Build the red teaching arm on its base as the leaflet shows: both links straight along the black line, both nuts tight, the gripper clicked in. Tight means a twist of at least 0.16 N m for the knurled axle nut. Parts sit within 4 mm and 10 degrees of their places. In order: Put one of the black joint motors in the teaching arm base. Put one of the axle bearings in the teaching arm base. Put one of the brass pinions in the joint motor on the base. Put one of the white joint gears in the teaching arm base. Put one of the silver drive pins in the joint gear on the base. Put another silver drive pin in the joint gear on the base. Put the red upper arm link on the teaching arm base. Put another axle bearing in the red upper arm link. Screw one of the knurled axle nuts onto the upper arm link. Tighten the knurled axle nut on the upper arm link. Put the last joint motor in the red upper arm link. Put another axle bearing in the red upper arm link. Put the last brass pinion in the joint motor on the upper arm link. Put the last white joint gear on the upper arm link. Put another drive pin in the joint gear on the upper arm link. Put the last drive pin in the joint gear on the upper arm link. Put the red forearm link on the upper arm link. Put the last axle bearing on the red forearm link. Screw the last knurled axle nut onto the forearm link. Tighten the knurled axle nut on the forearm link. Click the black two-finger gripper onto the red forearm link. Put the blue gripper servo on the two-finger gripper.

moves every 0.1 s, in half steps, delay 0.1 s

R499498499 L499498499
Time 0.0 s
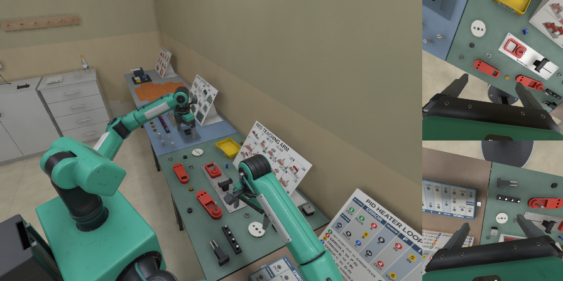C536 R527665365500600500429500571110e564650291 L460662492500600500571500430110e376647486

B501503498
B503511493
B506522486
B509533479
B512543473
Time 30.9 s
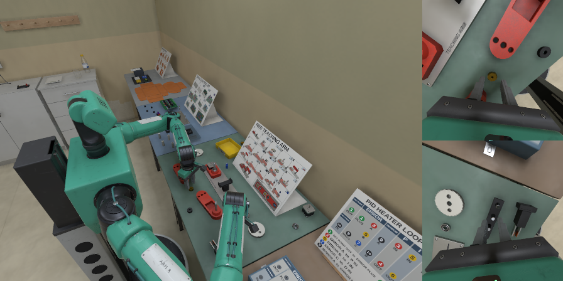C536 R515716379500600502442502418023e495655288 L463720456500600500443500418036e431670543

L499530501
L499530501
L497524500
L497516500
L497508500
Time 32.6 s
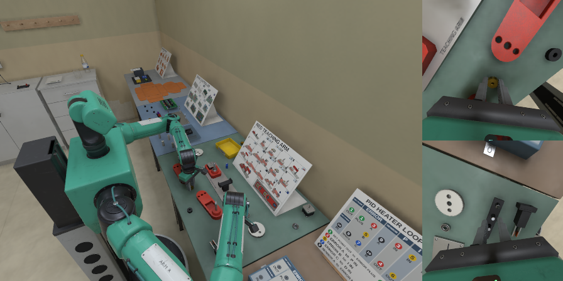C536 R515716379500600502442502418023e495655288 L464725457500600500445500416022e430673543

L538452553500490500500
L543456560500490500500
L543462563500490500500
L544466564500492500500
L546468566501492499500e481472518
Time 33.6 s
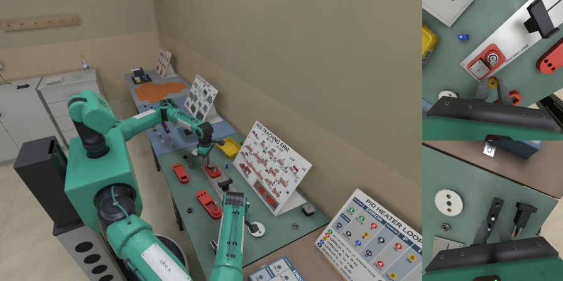C536 R515716379500600502442502418023e495655288 L486707487499600500459499409022e420660553

L517514526501490499500
L505516512501492499500
L500510503
L499502501500498500500
hold
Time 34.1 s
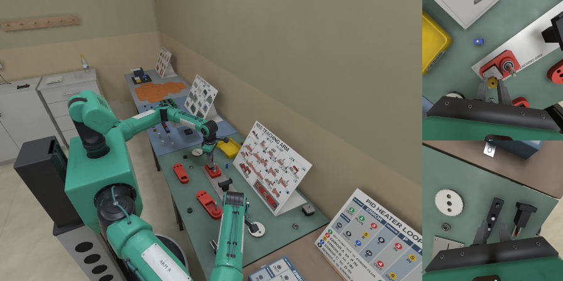C536 R515716379500600502442502418023e495655288 L490710493499600500465500406022e419662553

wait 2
L499500499499498499500
L497502497
L499506499
L497506500
L497506500
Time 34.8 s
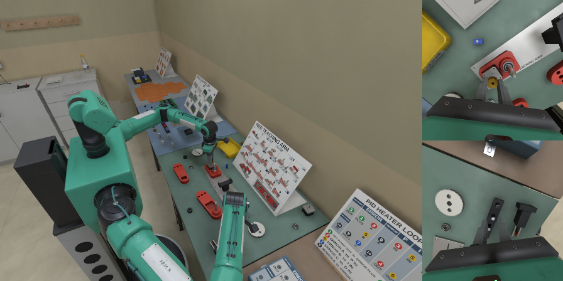C536 R515716379500600502442502418023e495655288 L490711493500600499467499406022e419662553

L497506500
L497508500
L497510500
L497510500
L497510500
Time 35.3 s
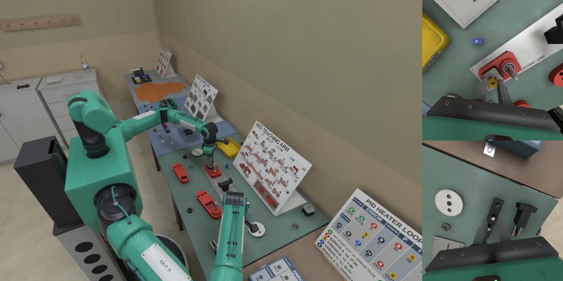C536 R515716379500600502442502418023e495655288 L490713493500600499467499406022e419663553

L497510500
L497510500
L497506500
hold
hold
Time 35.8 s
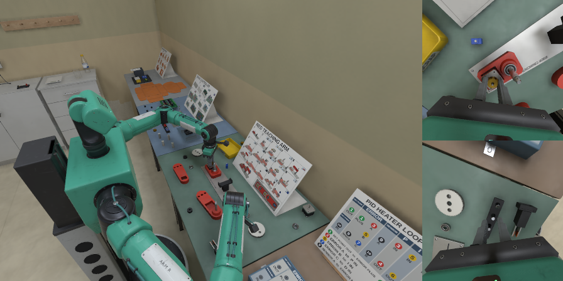C536 R515716379500600502442502418023e495655288 L490716493500600499467499406022e419665553

L497502500500500500515
L497502500500500500509
hold
hold
L497490500
L497474503
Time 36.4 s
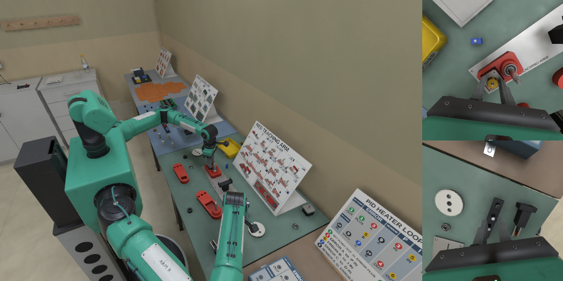C536 R515716379500600502442502418023e495655288 L490716493500600499467499406031e419665553

L491464516500498500500
L478464539500492500500
L466474558500488500540e451480531
L458486570500488500540
L457496574500488500540
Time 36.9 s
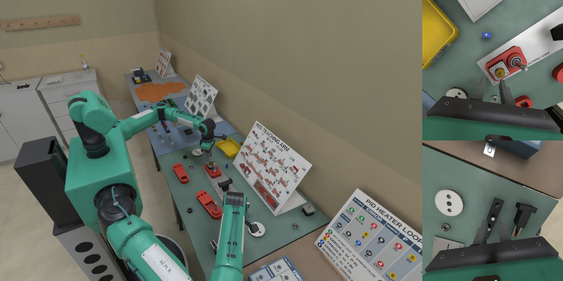C536 R515716379500600502442502418023e495655288 L487709500500600499471499404034e413661557

L457504574500488500528
L458508573500488500500
L458512573500486500500
L460516571500486500500
L458520570500488500500
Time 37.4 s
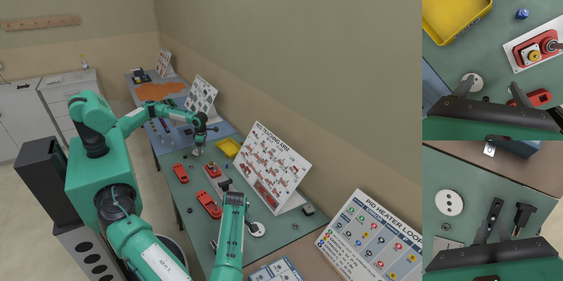C536 R515716380500600502442502418023e495655288 L476710519500600499482499402084e394661564

L462526563500488500500
L470530548500488500500e458500508
L482530532500488500500
L491522516501486499500
L495516506503488500500
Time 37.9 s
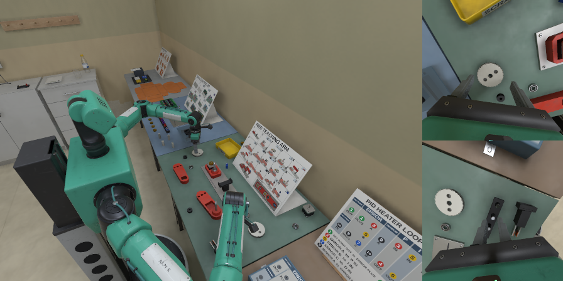C536 R515716380500600502442502418023e495655288 L468717533500600499493499400084e381661567

hold
L499500499500500500500
L499498499
hold
L500504500
L500516500
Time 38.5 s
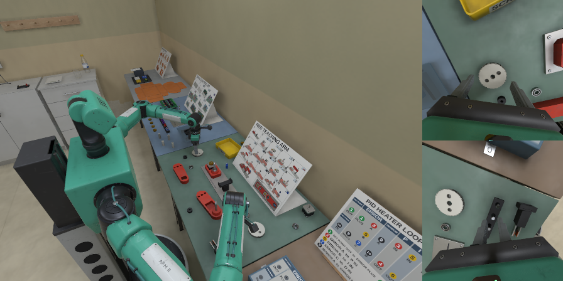C536 R515716380500600502442502418023e495655288 L467720534500600499498499400084e380662567

L499524499
L499528499500498500500
L499524499
L499520499500500500500
L499514499
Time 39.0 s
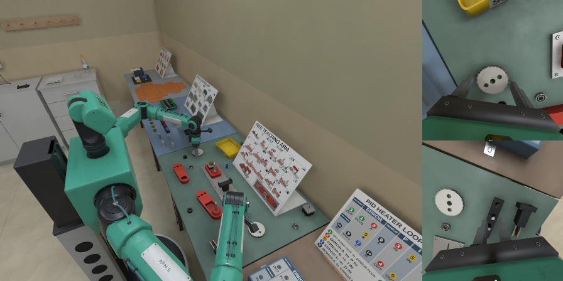C536 R515716380500600502442502418023e495655288 L468726534500600499499499400084e380664567

hold
hold
L497498500500500500460
L497498500500500500460
L497498500500500500460
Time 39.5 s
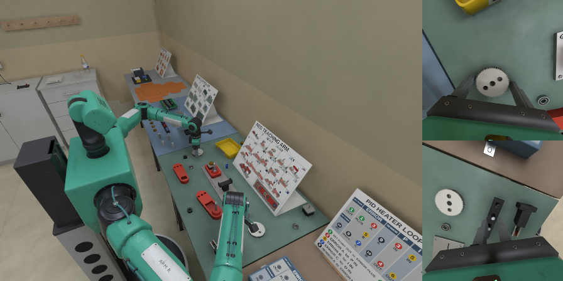C536 R515716380500600502442502418023e495655288 L468728534500600499498499400084e380665567

L499498499500500500490
L500498500500500500490
L500498500500500500490
hold
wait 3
R497510500 L498482496500490500500
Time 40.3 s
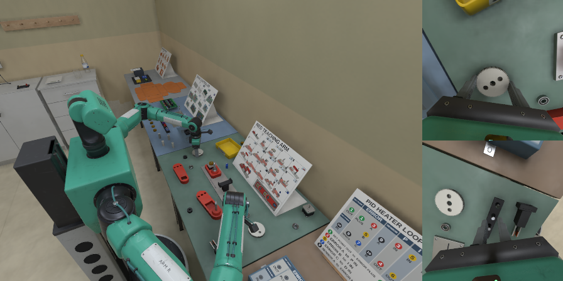C536 R515716380500600502442502418023e495655288 L468728534500600499498499400070e381665567

R496522499499500499500 L504466490500478500500
R496530499 L514454472500470500500
R497528497500502500500 L522450455500464500500
R499524499500502500500 L527450443500462500500e551488492
R499518499500500500477 L529454440500462500500
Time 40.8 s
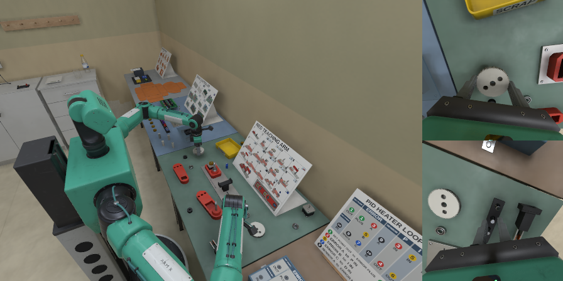C536 R515721380501600501442501419023e495657289 L470720529500600499518499402070e385664566

L532458437500462500500
R499502499 L531462436500460500500
L531462436500460500500
L534464436499462499500
L534466436499462499500
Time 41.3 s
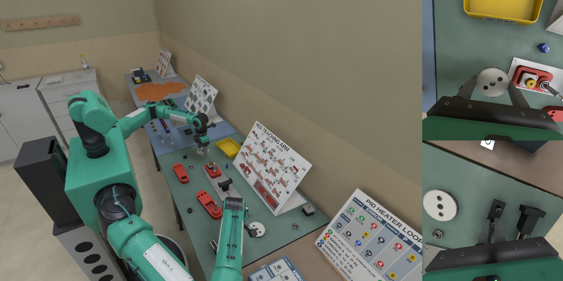C536 R515724380501600501442501419009e495657289 L479709513500600500551500414070e400662562

L532468435500462500500e566488471
L532468435500462500500
L533470433501462499500
L533474433501462499500
L533478433500462500500
